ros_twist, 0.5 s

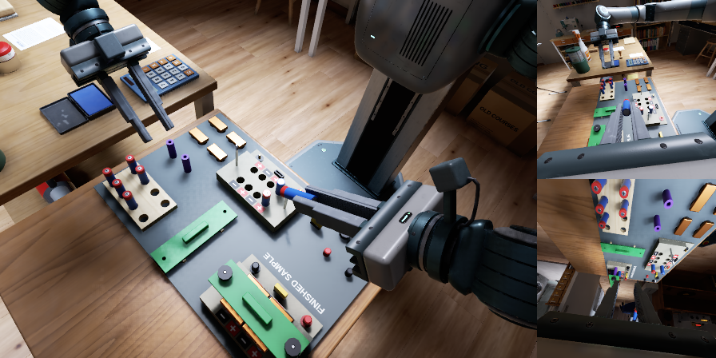R 675 -139 229, -3 76 -65, -100 -4 0, 34. L 594 148 266, 3 -84 -55, -100 -4 0, 17. Camera 825 264 662, -44 -37 -82, -73 68 8

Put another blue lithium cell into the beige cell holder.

right_twist: {linear: {x: 0.099, y: -0.025, z: -0.132}, angular: {x: -0.74, y: -0.02, z: -0.02}}
right_gripper: {position: 0.034}
left_twist: {linear: {x: -0.048, y: -0.151, z: -0.103}, angular: {x: 0.73, y: 0.04, z: 0.00}}
left_gripper: {position: 0.000}
